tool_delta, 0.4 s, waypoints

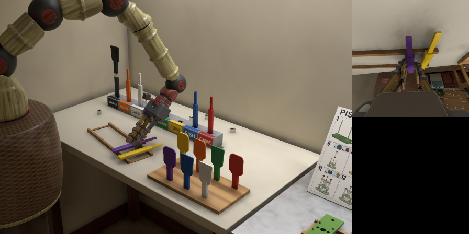R -159 848 1630, -57 71 -42, 59 0 -81, 21. Base. Camera 889, 0 42 91, 100 0 0

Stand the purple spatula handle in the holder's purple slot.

R485470443506532507479
